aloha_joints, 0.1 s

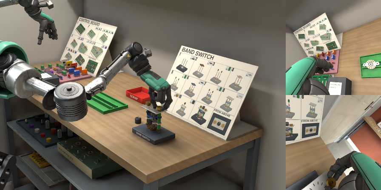R joints -47 69 73 104 45 -101 77, 321 -673 974, 0 0 -100, -4 -100 0, 17, tips 15 30 124, 24 62 125, 6 63 125, -10 40 66, -22 39 59. L joints 121 13 -81 90 -105 95 -105, 507 -67 1127, 0 0 -100, -100 0 0, 96, tips 15 12 123, 21 -106 124, 4 -106 125, -13 -107 122, -28 -104 102. Torso joints 211. Base. Camera -989 -1151 1525, 87 36 -34, 39 -92 1
[2.112, 0.223, -1.412, 1.569, -1.836, 1.665, -1.830, 1.00, 0.015, 0.012, 0.123, 0.021, -0.106, 0.124, 0.004, -0.106, 0.125, -0.013, -0.107, 0.122, -0.028, -0.104, 0.102, -0.823, 1.212, 1.280, 1.812, 0.779, -1.764, 1.343, 0.18, 0.015, 0.030, 0.124, 0.024, 0.062, 0.125, 0.006, 0.063, 0.125, -0.010, 0.040, 0.066, -0.022, 0.039, 0.059, 0.211, 0.000, 0.000, 0.000]

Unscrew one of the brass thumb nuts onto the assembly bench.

[2.111, 0.224, -1.412, 1.571, -1.836, 1.665, -1.828, 1.00, 0.015, 0.012, 0.123, 0.021, -0.106, 0.124, 0.004, -0.106, 0.125, -0.013, -0.107, 0.122, -0.028, -0.104, 0.102, -0.843, 1.118, 1.340, 1.856, 0.843, -1.596, 1.033, 0.00, 0.016, 0.045, 0.120, 0.023, 0.057, 0.123, 0.006, 0.058, 0.123, -0.010, 0.040, 0.063, -0.021, 0.039, 0.057, 0.211, 0.000, 0.000, 0.000]
